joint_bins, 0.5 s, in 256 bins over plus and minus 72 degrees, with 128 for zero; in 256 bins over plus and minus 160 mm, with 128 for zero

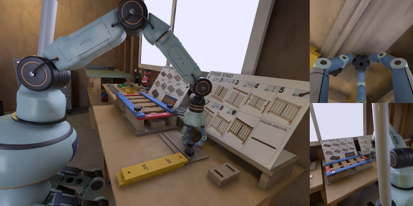R joints 24 39 86 7 45 -33, 491 -235 14, 0 0 -100, 100 8 0, 40, tips 0 -28 146, 25 14 146, -24 14 146. Torso joints 158. Base. Camera 81 -641 340, 45 85 -28, 89 -44 8

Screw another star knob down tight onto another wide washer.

128 128 128 128 128 128 24 128 135 128 120 123 128 136 123 128 128 128 128 128
